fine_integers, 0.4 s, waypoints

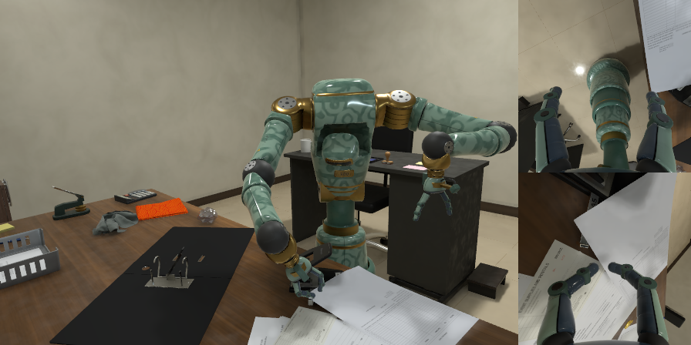R 465 -119 797, -18 51 -84, -27 79 55, 9, tips 0 -11 95, 0 9 94. L 314 181 913, 0 0 -100, 34 -94 0, 83, tips 0 50 96, 0 -49 97. Camera 1182 -169 1241, -97 -8 -23, -7 100 -6
46477,-11901,79737,4868,-28776,-8541,886,0,-1124,9476,0,851,9442,31369,18108,91324,30923,5438,-25,8320,0,4966,9636,0,-4935,9670

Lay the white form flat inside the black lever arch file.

45868,-10442,76737,4920,-28872,-8537,1997,0,-1540,9650,0,1551,9643,31377,18110,91327,30914,5435,-27,8320,0,4966,9636,0,-4936,9670
